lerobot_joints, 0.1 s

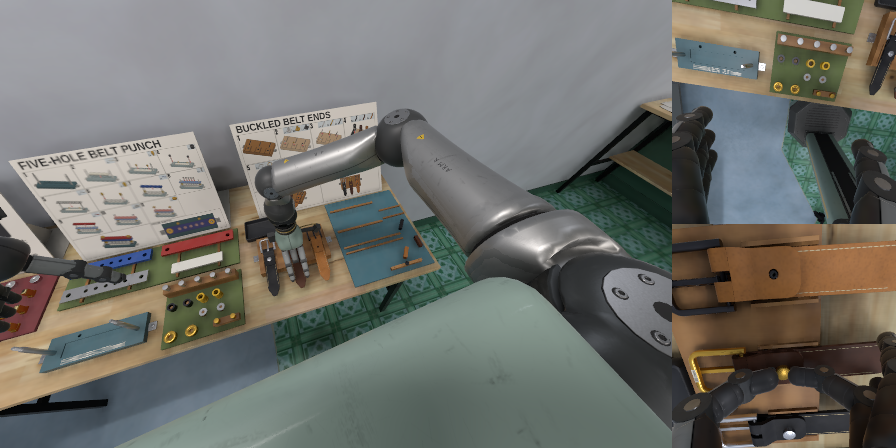R joints 85 12 -111 85 -68 -3 -11, 508 -33 42, -1 -1 -100, -100 8 1, 7, tips 0 -14 129, 23 89 139, 0 11 131, -23 89 139. L joints 153 61 -136 127 -84 29 -123, 400 339 346, 0 0 -100, 0 -100 0, 126, tips 0 76 145, 23 -74 147, 0 -74 147, -23 -74 147. Torso joints 786. Base. Head -22 54. Camera 123 -25 703, 54 -22 -81, -37 -93 0
{"right_j1.pos": 85.3, "right_j2.pos": 11.5, "right_j3.pos": -110.9, "right_j4.pos": 85.3, "right_j5.pos": -68.2, "right_j6.pos": -2.6, "right_j7.pos": -11.4, "right_grip.pos": 6, "right_thumb_x.pos": 0.0, "right_thumb_y.pos": -14.0, "right_thumb_z.pos": 128.9, "right_index_x.pos": 23.0, "right_index_y.pos": 88.9, "right_index_z.pos": 139.3, "right_middle_x.pos": 0.0, "right_middle_y.pos": 11.2, "right_middle_z.pos": 130.9, "right_ring_x.pos": -23.0, "right_ring_y.pos": 88.9, "right_ring_z.pos": 139.1, "left_j1.pos": 153.0, "left_j2.pos": 60.5, "left_j3.pos": -135.5, "left_j4.pos": 127.5, "left_j5.pos": -84.0, "left_j6.pos": 28.7, "left_j7.pos": -123.3, "left_grip.pos": 100, "left_thumb_x.pos": 0.0, "left_thumb_y.pos": 75.7, "left_thumb_z.pos": 144.9, "left_index_x.pos": 23.0, "left_index_y.pos": -74.0, "left_index_z.pos": 146.6, "left_middle_x.pos": 0.0, "left_middle_y.pos": -74.0, "left_middle_z.pos": 146.6, "left_ring_x.pos": -23.0, "left_ring_y.pos": -74.0, "left_ring_z.pos": 146.6, "t1.pos": 786.2, "forward.pos": 0.0, "left.pos": 0.0, "turn_left.pos": 0.0, "pan.pos": -22.0, "tilt.pos": 54.0}

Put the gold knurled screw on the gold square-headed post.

{"right_j1.pos": 85.2, "right_j2.pos": 11.4, "right_j3.pos": -111.0, "right_j4.pos": 85.1, "right_j5.pos": -68.1, "right_j6.pos": -2.6, "right_j7.pos": -11.6, "right_grip.pos": 0, "right_thumb_x.pos": 0.0, "right_thumb_y.pos": -11.4, "right_thumb_z.pos": 126.9, "right_index_x.pos": 23.0, "right_index_y.pos": 89.8, "right_index_z.pos": 139.0, "right_middle_x.pos": 0.0, "right_middle_y.pos": 8.2, "right_middle_z.pos": 129.1, "right_ring_x.pos": -23.0, "right_ring_y.pos": 90.1, "right_ring_z.pos": 138.6, "left_j1.pos": 153.0, "left_j2.pos": 60.5, "left_j3.pos": -135.5, "left_j4.pos": 127.5, "left_j5.pos": -83.9, "left_j6.pos": 28.7, "left_j7.pos": -123.3, "left_grip.pos": 100, "left_thumb_x.pos": 0.0, "left_thumb_y.pos": 75.7, "left_thumb_z.pos": 144.9, "left_index_x.pos": 23.0, "left_index_y.pos": -74.0, "left_index_z.pos": 146.6, "left_middle_x.pos": 0.0, "left_middle_y.pos": -74.0, "left_middle_z.pos": 146.6, "left_ring_x.pos": -23.0, "left_ring_y.pos": -74.0, "left_ring_z.pos": 146.6, "t1.pos": 786.2, "forward.pos": 0.0, "left.pos": 0.0, "turn_left.pos": 0.0, "pan.pos": -21.8, "tilt.pos": 54.1}
